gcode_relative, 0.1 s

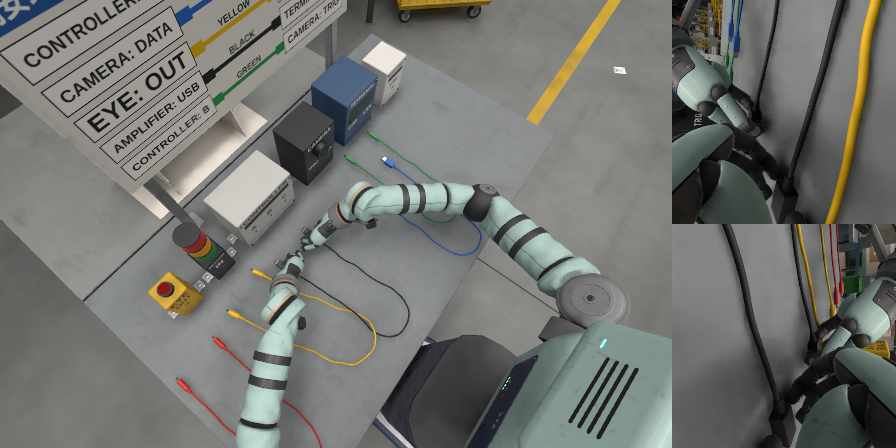R 648 -59 1, 57 3 -82, -6 100 0, 18, tips 13 18 91, 14 61 91, 5 37 63. L 641 50 0, 56 9 -82, -16 99 0, 18, tips 13 -18 90, 14 -60 91, 5 -36 63. Base. Camera 410 144 821, 23 -31 -92, -76 -65 2

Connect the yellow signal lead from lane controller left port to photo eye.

T2 G91 G1 X0.0 Y0.0 Z0.0 A0.0 B0.0 C0.0 S18.4
